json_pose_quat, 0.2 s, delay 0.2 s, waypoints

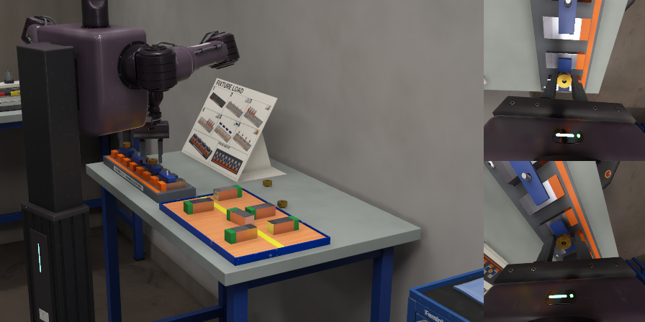R 322 112 66, 0 0 -100, -77 64 0, 39. L 392 334 66, 0 0 -100, -94 34 0, 27. Base. Camera -1169 -1711 744, 69 66 -28, 69 -72 0
{"right": {"position": [0.322, 0.112, 0.066], "rotation": [0.000, 0.426, -0.905, 0.002], "gripper": 0.039}, "left": {"position": [0.392, 0.334, 0.066], "rotation": [0.000, 0.576, -0.818, 0.001], "gripper": 0.027}, "base": [0.000, 0.000, 0.000]}

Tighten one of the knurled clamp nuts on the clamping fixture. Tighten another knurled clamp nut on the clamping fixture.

{"right": {"position": [0.323, 0.112, 0.067]}, "left": {"position": [0.392, 0.334, 0.067], "rotation": [0.001, 0.577, -0.817, 0.001], "gripper": 0.041}}
